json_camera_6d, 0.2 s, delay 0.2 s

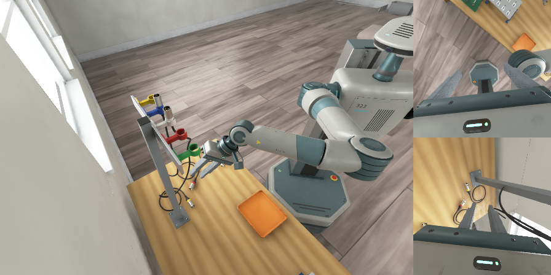R -36 141 762, -58 61 54, -80 -28 -53, 36. L 581 45 443, 5 69 72, -98 -11 17, 128. Camera 854, -5 -69 -72
{"right": {"position": [-0.036, 0.141, 0.762], "rotation": [0.170, 0.744, -0.646, -0.796, -0.283, -0.535], "gripper": 0.036}, "left": {"position": [0.581, 0.045, 0.443], "rotation": [-0.198, 0.714, -0.672, -0.979, -0.108, 0.174], "gripper": 0.128}}

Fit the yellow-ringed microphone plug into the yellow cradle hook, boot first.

{"right": {"position": [-0.037, 0.238, 0.798], "rotation": [0.303, 0.917, -0.259, -0.825, 0.116, -0.553], "gripper": 0.036}, "left": {"position": [0.581, 0.045, 0.443], "rotation": [-0.198, 0.713, -0.672, -0.979, -0.108, 0.174], "gripper": 0.128}}
